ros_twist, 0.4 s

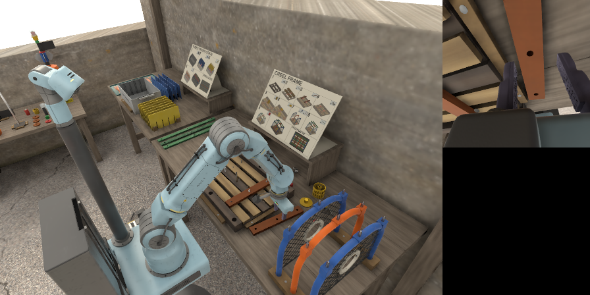R 532 -88 58, 0 1 -100, -13 -99 -1, 44. Base. Camera -10 -622 950, 39 70 -60, 84 -54 -8

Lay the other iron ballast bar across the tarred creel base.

twist: {linear: {x: -0.019, y: 0.001, z: -0.040}, angular: {x: -0.01, y: 0.00, z: 0.00}}
gripper: {position: 0.044}
cmd_vel: {linear: {x: 0.000, y: 0.000}, angular: {z: 0.000}}
